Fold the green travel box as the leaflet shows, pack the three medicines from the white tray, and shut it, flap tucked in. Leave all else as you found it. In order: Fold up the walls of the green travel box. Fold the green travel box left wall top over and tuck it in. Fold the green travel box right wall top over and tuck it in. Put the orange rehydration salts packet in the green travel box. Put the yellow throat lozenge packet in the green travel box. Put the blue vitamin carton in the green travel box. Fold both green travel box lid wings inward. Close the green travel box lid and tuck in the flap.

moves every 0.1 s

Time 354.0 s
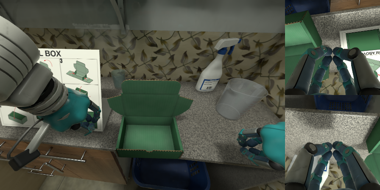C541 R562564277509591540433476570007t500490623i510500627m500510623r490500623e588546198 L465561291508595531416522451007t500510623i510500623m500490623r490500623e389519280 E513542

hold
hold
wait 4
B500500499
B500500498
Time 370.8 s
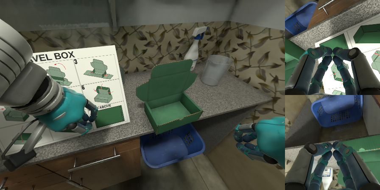C541 R561563278509591540432476569007t500490623i510500627m500510623r490500623e588545200 L464561291507595531416523450007t500510623i510500623m500490623r490500623e389519279 E512542

Lt500534506i534500506m500466506r466500506
Lt500550503i552500502m500448502r448500502
Lt500551496i552500496m500448496r448500496
Li537500494r463500494
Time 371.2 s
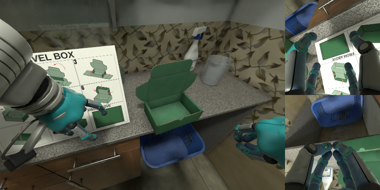C541 R561563278509591540432476569007t500490623i510500627m500510623r490500623e588545199 L464561291507595531416522450096t500556628i553500628m500446628r447500628e389519279 E512542

Lm500481495
hold
hold
hold
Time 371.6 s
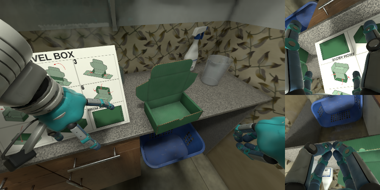C541 R561563278509591540432476569007t500490623i510500627m500510623r490500623e588545199 L464561291507595531416522450126t500573623i572500623m500428623r427500624e389519279 E512542

R500498500
Re500505504 L500498500e500504502
Re499511507 Le501508504
Re499515508 Le502511506
